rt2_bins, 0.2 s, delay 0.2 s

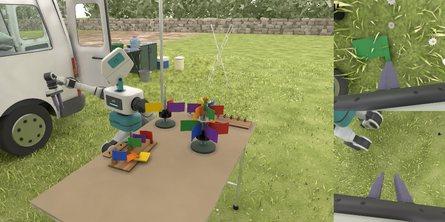R 479 -246 838, -6 19 -98, 95 32 0, 31. L 57 364 49, 0 0 -100, 70 71 0, 0. Base. Camera 1300 1514 1527, -71 -59 -38, -63 77 -1

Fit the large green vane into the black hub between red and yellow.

0 128 128 128 128 128 128 192 127 128 121 128 128 128 193 128 128 128
